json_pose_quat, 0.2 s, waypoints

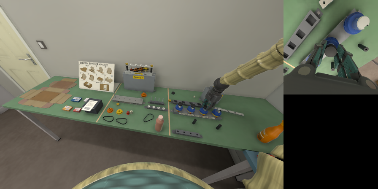R 649 -579 984, 1 0 -100, -97 -26 0, 34. Base. Camera 133 -4 1576, 76 -4 -65, -5 -100 0
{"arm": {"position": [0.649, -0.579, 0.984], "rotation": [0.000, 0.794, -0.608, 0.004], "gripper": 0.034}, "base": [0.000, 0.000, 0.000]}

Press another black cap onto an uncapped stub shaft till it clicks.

{"arm": {"position": [0.649, -0.579, 0.973], "rotation": [0.001, 0.794, -0.608, -0.001], "gripper": 0.000}, "base": [0.000, 0.000, 0.001]}
